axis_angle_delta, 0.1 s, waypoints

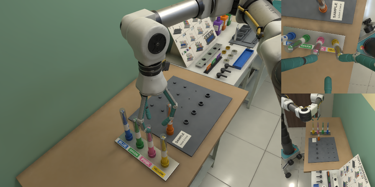R 301 -369 1096, 3 4 -100, -45 89 2, 49, tips 0 -31 200, 27 15 199, -27 15 199. Base. Camera 283 50 1610, 8 -74 -67, -99 0 -11

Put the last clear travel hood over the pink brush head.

position: -4.2 5.2 3.5; rotation: -0.77 0.64 0.04 2.5; gripper: 5.0; thumb: 0.0 0.0 0.0; index: 0.0 0.0 0.0; middle: 0.0 0.0 0.0
base: 0.0 -0.1 0.0
